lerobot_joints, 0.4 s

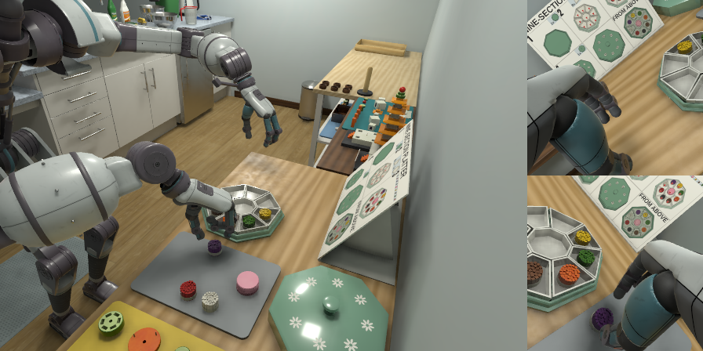R joints 92 43 -71 109 -130 64 -144, 745 -58 75, 1 1 -100, 87 50 1, 28, tips 21 25 153, 22 91 155, 9 54 92. L joints 79 74 -51 119 60 -63 36, 677 357 136, -1 0 -100, -98 17 1, 59, tips 21 -18 153, 33 -98 154, 9 -98 154. Torso joints 402. Base. Camera 1071 -577 647, -31 78 -55, 92 39 5
{"right_j1.pos": 92.3, "right_j2.pos": 42.6, "right_j3.pos": -70.8, "right_j4.pos": 109.1, "right_j5.pos": -129.8, "right_j6.pos": 64.4, "right_j7.pos": -143.9, "right_grip.pos": 23, "right_thumb_x.pos": 21.3, "right_thumb_y.pos": 24.8, "right_thumb_z.pos": 153.2, "right_index_x.pos": 21.8, "right_index_y.pos": 91.3, "right_index_z.pos": 155.1, "right_middle_x.pos": 8.7, "right_middle_y.pos": 54.2, "right_middle_z.pos": 92.3, "left_j1.pos": 78.8, "left_j2.pos": 73.9, "left_j3.pos": -51.5, "left_j4.pos": 119.3, "left_j5.pos": 59.7, "left_j6.pos": -63.0, "left_j7.pos": 35.6, "left_grip.pos": 50, "left_thumb_x.pos": 21.2, "left_thumb_y.pos": -18.1, "left_thumb_z.pos": 153.0, "left_index_x.pos": 33.3, "left_index_y.pos": -97.5, "left_index_z.pos": 154.3, "left_middle_x.pos": 8.9, "left_middle_y.pos": -98.4, "left_middle_z.pos": 154.3, "t1.pos": 402.3, "forward.pos": 0.0, "left.pos": 0.0, "turn_left.pos": 0.0}

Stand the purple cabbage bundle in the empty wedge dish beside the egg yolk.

{"right_j1.pos": 91.0, "right_j2.pos": 42.3, "right_j3.pos": -71.5, "right_j4.pos": 108.4, "right_j5.pos": -131.4, "right_j6.pos": 63.1, "right_j7.pos": -143.7, "right_grip.pos": 20, "right_thumb_x.pos": 21.3, "right_thumb_y.pos": 28.3, "right_thumb_z.pos": 153.2, "right_index_x.pos": 22.3, "right_index_y.pos": 86.4, "right_index_z.pos": 155.1, "right_middle_x.pos": 8.6, "right_middle_y.pos": 54.3, "right_middle_z.pos": 92.5, "left_j1.pos": 78.8, "left_j2.pos": 73.8, "left_j3.pos": -51.5, "left_j4.pos": 119.3, "left_j5.pos": 59.7, "left_j6.pos": -63.0, "left_j7.pos": 35.6, "left_grip.pos": 50, "left_thumb_x.pos": 21.3, "left_thumb_y.pos": -17.8, "left_thumb_z.pos": 153.1, "left_index_x.pos": 33.3, "left_index_y.pos": -97.7, "left_index_z.pos": 154.3, "left_middle_x.pos": 8.9, "left_middle_y.pos": -98.5, "left_middle_z.pos": 154.3, "t1.pos": 402.3, "forward.pos": 0.1, "left.pos": -0.1, "turn_left.pos": 0.0}
